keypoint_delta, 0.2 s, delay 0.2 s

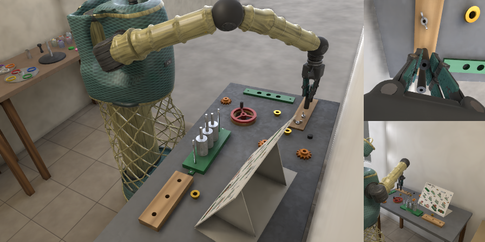R 540 760 1190, 0 100 -1, -71 1 70, 19. Base. Camera 862, -6 59 81, 100 10 0

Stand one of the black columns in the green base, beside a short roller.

R480454488487499514514499487 B500500500
